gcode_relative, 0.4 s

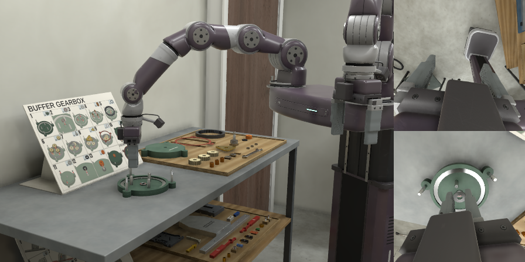R 576 -268 83, -1 0 -100, -36 -93 0, 24. L 249 341 274, 0 0 -100, 0 -100 0, 94. Base. Camera 980 1118 483, -40 -89 -20, -91 41 1

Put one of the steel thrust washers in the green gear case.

T1 G91 G1 X6.6 Y2.7 Z-0.9 A0.0 B0.0 C0.7 S0.2
T2 G91 G1 X-0.3 Y-0.2 Z0.1
